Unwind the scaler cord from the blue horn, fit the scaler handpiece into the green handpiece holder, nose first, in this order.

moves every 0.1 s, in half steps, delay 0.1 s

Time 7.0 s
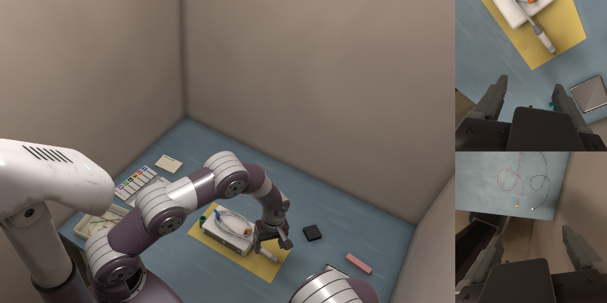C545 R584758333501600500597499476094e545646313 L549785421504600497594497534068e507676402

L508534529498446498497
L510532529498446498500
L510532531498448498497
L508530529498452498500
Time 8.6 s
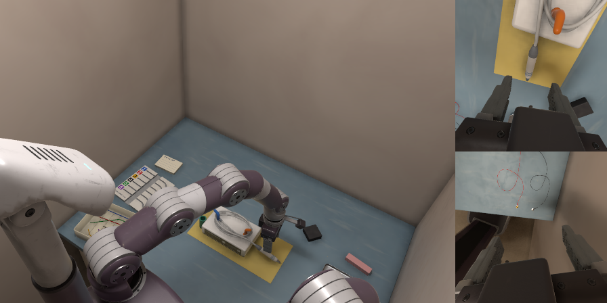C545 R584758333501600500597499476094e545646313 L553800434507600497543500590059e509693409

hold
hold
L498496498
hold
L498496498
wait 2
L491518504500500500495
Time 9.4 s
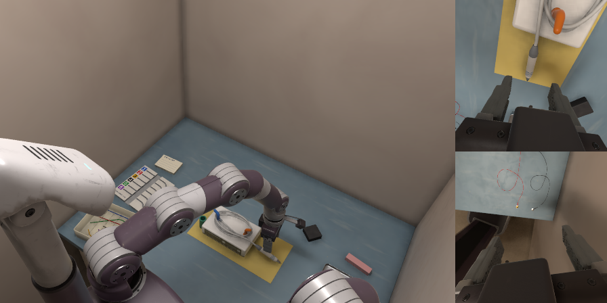C545 R584758333501600500597499476094e545646313 L553800434507600497543500590059e509692409

L485540507500500500491
L485556507
L487562507500498500500
L493560504
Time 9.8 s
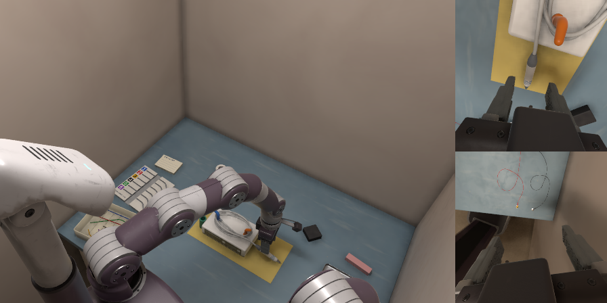C545 R584758333501600500597499476094e545646313 L551809435507600496543500590050e509702411

L498550498
L500538498
L502528498
L500514498
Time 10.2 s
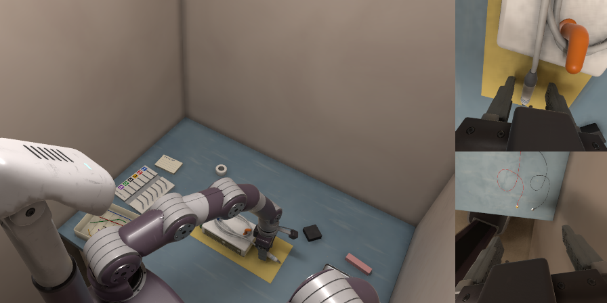C545 R584758333501600500597499476094e545646313 L551820435507600496543500590050e509711411

hold
L498498498
L498498498500500500460
L500498498500500500460
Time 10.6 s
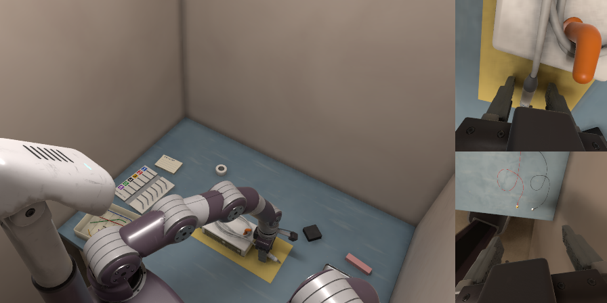C545 R584758333501600500597499476094e545646313 L551821435507600496543500590050e509712411

L500498500500500500462
L498498500
hold
hold
L487476497503508504500
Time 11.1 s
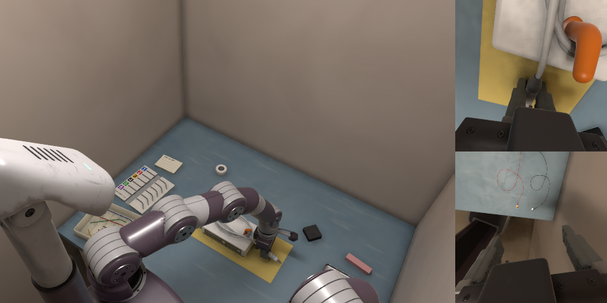C545 R584758333501600500597499476094e545646313 L551821435507600496543500590019e509712411

L476452493503514505500
L465432489504520507500
L456424484504526509500
L447424480504532507500
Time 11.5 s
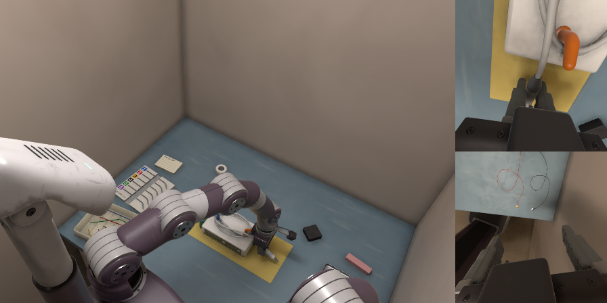C545 R584758333501600500597499476094e545646313 L546810434503600499553499585019e508696410

L438432478501536504500
L432444477498538502500
L430456477498538502500
L429466480498538502500
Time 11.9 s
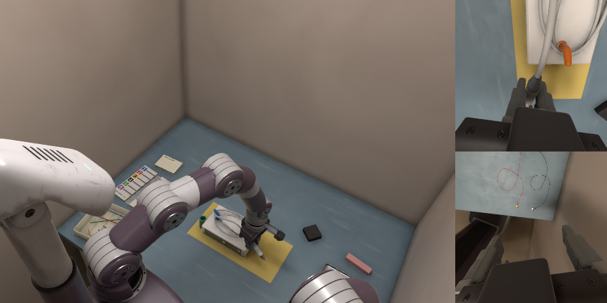C545 R584758333501600500597499476094e545646313 L533797429501600500574499568019e502678409

L427472482498538502500
L426476488498536502500
L427478492500536500500
L429480500500538500500
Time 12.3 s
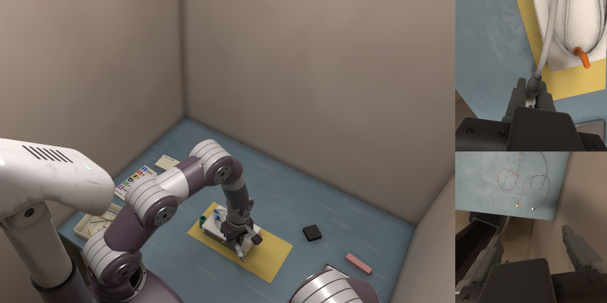C545 R584758333501600500597499476094e545646313 L518792427501600500589500545019e495669409

L430482506500538502500
L431482514500538502500
L433484520500538500500
L434486526498536500500
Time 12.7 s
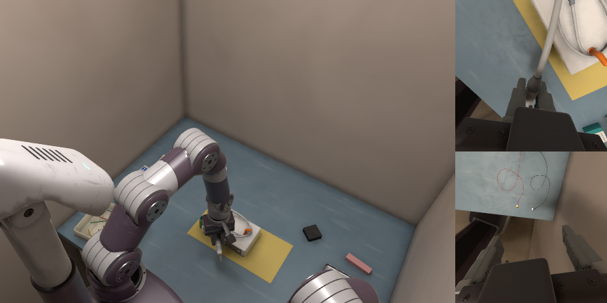C545 R584758333501600500597499476094e545646313 L503788429501600500598499518019e486664413

L433488532498536502500
L434488538500538502500
L435490544502538500500
L439490549502536500500
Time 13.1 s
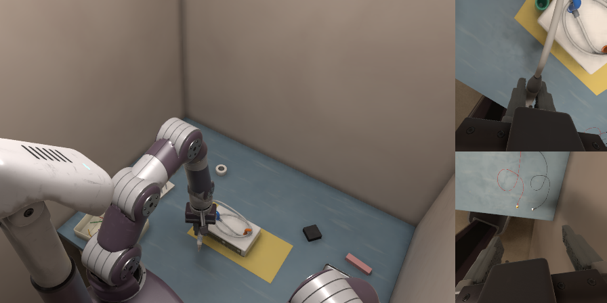C545 R584758333501600500597499476094e545646313 L489786436501600499599499490019e475662419

L441490553500536502500
L446488556500538502500
L451486559500538500500
L459484561502536500500
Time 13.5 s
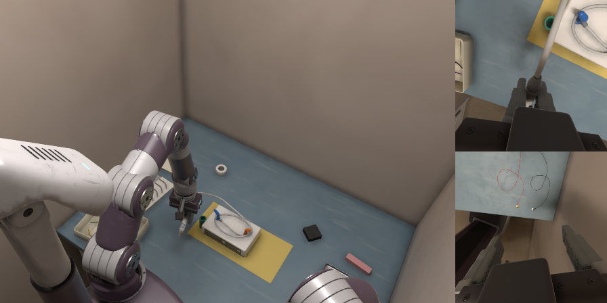C545 R584758333501600500597499476094e545646313 L477784448501600499593499463018e466662424

L468480566502536502500
L483474565502538502500
L497468564504538501500
L512462561511534502500
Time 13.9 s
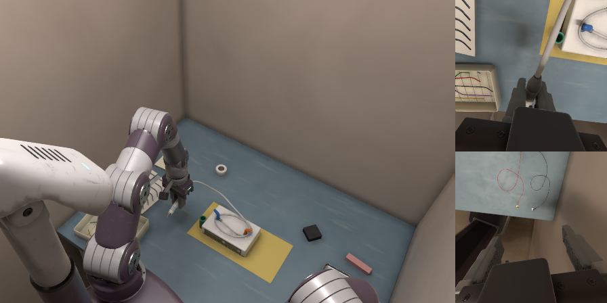C545 R584758333501600500597499476094e545646313 L472779462500600500579500439018e462663427

L526458558517532503500
L537454550521530504500
L545450542521530504500
L556448534521530504500
